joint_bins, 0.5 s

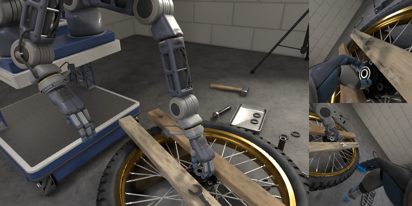R joints -16 53 -33 142 -28 -55 30, 573 -192 429, 0 0 -100, 100 0 0, 81, tips 13 -10 103, 18 89 104, 3 90 105, -11 90 102. L joints 4 91 12 69 -19 -15 -7, 801 52 201, 0 -4 -100, -95 31 -1, 33, tips 13 -16 104, 20 -62 105, 5 -60 105, -8 -36 47. Torso joints 176. Camera 1056 -426 775, -58 64 -50, 77 64 -7

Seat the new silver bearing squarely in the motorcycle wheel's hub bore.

128 128 128 128 128 127 128 255 128 128 128 128 128 128 128 128 128 128 128 128 119 120 118 135 139 127 128 112 128 134 129 128 125 129 128 124 129 128 128 129 128
